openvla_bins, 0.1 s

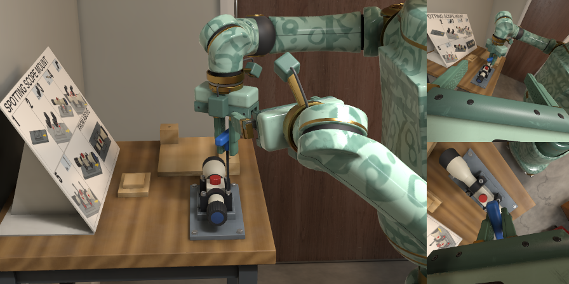R 27 10 1349, 3 92 39, 90 15 -42, 15. L 91 -42 1015, -22 -19 96, 96 -20 18, 110. Base. Camera 666, -1 -93 -37

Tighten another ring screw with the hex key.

128 127 128 127 95 116 0 128 128 128 128 128 128 255 128 128 128
